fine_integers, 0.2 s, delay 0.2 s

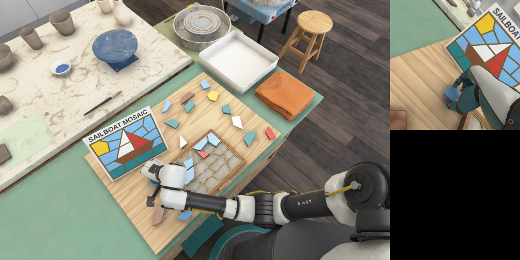R 540 -283 28, 2 -1 -100, 90 -43 2, 20, tips 15 21 124, 15 67 126, 6 44 72, -10 40 64, -21 39 58. Base. Camera 330 -31 924, 8 -48 -87, -99 -13 -1
53990,-28304,2849,26356,16729,115,1984,1498,2066,12447,1523,6697,12576,619,4404,7190,-965,4005,6428,-2111,3884,5760,0,0,0

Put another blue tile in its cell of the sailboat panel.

53967,-28350,5222,26304,16862,173,453,1591,3674,12068,1710,5185,12091,621,4403,6805,-963,4000,6042,-2030,3973,5376,-11,9,2
